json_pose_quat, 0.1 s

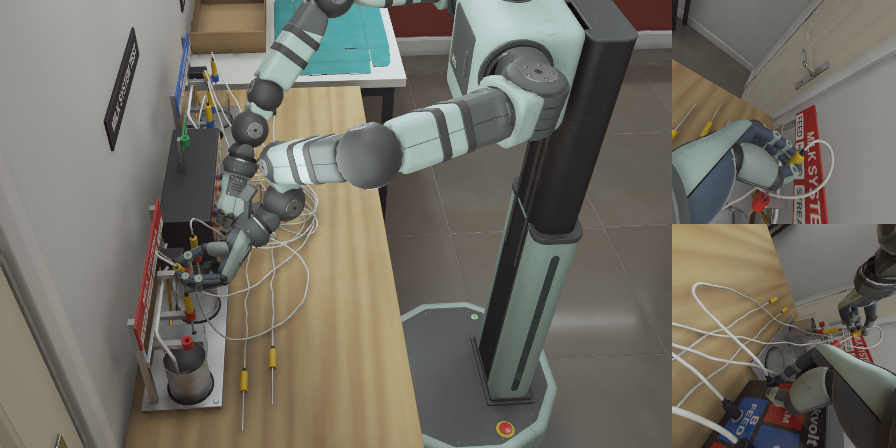R 570 113 101, 33 -2 -94, 6 100 0, 0, tips 14 29 104, 14 47 106, 6 37 55, -8 32 49. L 625 321 215, 100 6 -5, 8 -82 57, 7, tips 13 -29 104, 21 -49 106, 5 -48 105, -9 -36 47. Base. Camera 437 1112 1039, -6 -73 -68, -100 7 1
{"right": {"position": [0.570, 0.113, 0.101], "rotation": [0.170, 0.028, 0.985, -0.005], "gripper": 0.000, "thumb": [0.014, 0.029, 0.104], "index": [0.014, 0.047, 0.106], "middle": [0.006, 0.037, 0.055], "ring": [-0.008, 0.032, 0.049]}, "left": {"position": [0.625, 0.321, 0.215], "rotation": [0.186, 0.685, 0.235, 0.664], "gripper": 0.007, "thumb": [0.013, -0.029, 0.104], "index": [0.021, -0.049, 0.106], "middle": [0.005, -0.048, 0.105], "ring": [-0.009, -0.036, 0.047]}, "base": [0.000, 0.000, 0.000]}

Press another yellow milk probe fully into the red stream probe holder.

{"right": {"position": [0.576, 0.111, 0.100], "rotation": [0.172, 0.031, 0.985, -0.006], "thumb": [0.015, 0.046, 0.097], "index": [0.017, 0.029, 0.097]}, "left": {"position": [0.624, 0.318, 0.210], "rotation": [0.186, 0.686, 0.236, 0.663], "gripper": 0.000, "thumb": [0.015, -0.048, 0.097], "index": [0.018, -0.037, 0.102], "middle": [0.005, -0.039, 0.101], "ring": [-0.009, -0.037, 0.047]}}
